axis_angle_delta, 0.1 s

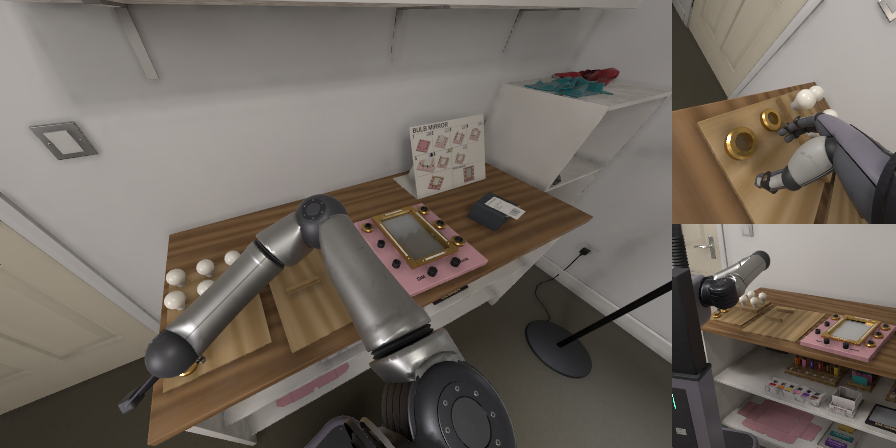R 457 69 55, 0 0 -100, 100 2 0, 58, tips 13 4 105, 20 75 106, 5 75 106, -8 33 55. Base. Head -40 43. Camera 115 -54 599, 56 -47 -68, -64 -76 0

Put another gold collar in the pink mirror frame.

position: -0.2 3.5 -0.6; rotation: 0.02 0.04 1.00 1.0; gripper: 5.8; thumb: 0.0 0.0 0.0; index: 0.0 0.0 0.0; middle: 0.0 0.0 0.0; ring: 0.0 0.0 0.0
